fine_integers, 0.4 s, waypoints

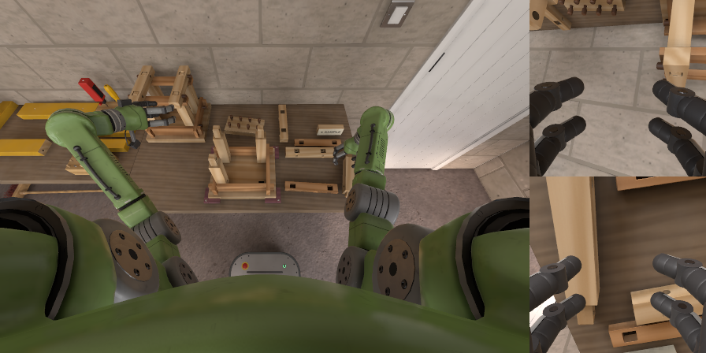R 538 -351 106, 2 2 -100, 17 98 2, 57, tips 18 -37 147, 18 37 147, -18 37 147, -18 -37 146. L 582 341 348, 76 -38 -53, 36 92 -14, 55, tips 18 36 146, 18 -35 147, -18 -36 146, -18 36 146. Base. Head 0 63. Camera 97 0 824, 45 0 -89, 0 -100 0
53791,-35089,10627,2725,31078,356,5732,1840,-3679,14689,1842,3653,14680,-1842,3691,14686,-1842,-3720,14641,58223,34083,34841,3194,21311,-3685,5511,1811,3566,14632,1842,-3545,14668,-1842,-3588,14615,-1842,3603,14617,0,0,0,-1,11000

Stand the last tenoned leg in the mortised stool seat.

53795,-40057,7693,3292,32632,221,5728,1840,-3650,14697,1842,3685,14684,-1842,3723,14689,-1842,-3729,14635,58244,33993,34854,3196,21310,-3690,5544,1811,3567,14636,1842,-3521,14665,-1842,-3617,14619,-1842,3632,14621,0,2,0,-3,10999
